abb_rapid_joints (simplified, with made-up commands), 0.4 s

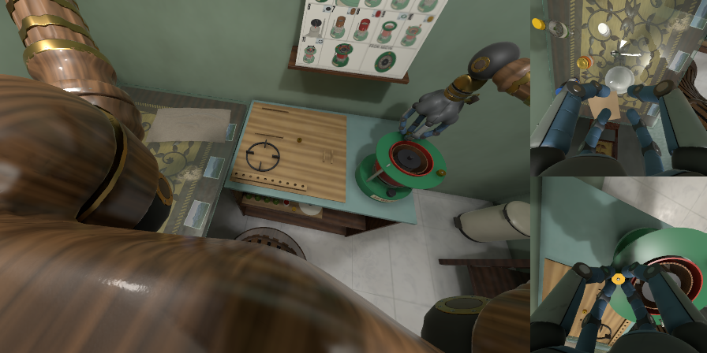R joints 53 90 -95 93 90 -85 -128, 730 -346 992, 0 0 -100, -98 22 -1, 23, tips 0 -22 179, 22 -1 179, 1 20 179, -20 0 180. L joints 42 109 79 116 -112 -91 -2, -8 732 1211, 0 1 -100, 93 -37 0, 50, tips 0 35 179, 35 0 178, 0 -34 179, -35 0 179. Torso joints 337. Base. Camera 92 24 1559, 39 16 -91, 37 -93 0
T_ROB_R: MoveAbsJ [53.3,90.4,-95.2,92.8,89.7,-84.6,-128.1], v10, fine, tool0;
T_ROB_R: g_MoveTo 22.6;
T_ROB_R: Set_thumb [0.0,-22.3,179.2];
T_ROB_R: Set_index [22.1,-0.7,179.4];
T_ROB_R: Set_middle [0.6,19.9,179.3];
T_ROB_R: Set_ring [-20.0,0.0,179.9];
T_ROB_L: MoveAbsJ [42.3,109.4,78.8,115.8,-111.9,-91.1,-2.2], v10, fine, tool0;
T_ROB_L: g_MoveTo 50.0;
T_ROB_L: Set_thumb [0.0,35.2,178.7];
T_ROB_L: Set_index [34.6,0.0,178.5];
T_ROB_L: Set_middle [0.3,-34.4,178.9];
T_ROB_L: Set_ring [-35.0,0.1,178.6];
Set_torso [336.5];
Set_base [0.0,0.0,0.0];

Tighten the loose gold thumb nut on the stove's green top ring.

T_ROB_R: MoveAbsJ [53.1,90.4,-95.3,92.5,89.8,-84.8,-84.0], v10, fine, tool0;
T_ROB_R: g_MoveTo 3.4;
T_ROB_R: Set_thumb [0.0,4.8,163.1];
T_ROB_R: Set_index [-14.3,-0.5,154.6];
T_ROB_R: Set_middle [0.4,-13.7,155.3];
T_ROB_R: Set_ring [15.2,0.0,154.2];
T_ROB_L: MoveAbsJ [42.3,109.4,78.8,115.8,-111.8,-91.1,-2.2], v10, fine, tool0;
T_ROB_L: g_MoveTo 50.2;
T_ROB_L: Set_index [34.9,0.0,178.6];
T_ROB_L: Set_middle [0.3,-34.6,179.0];
T_ROB_L: Set_ring [-34.4,0.6,179.1];
Set_base [-0.1,-0.1,0.0];
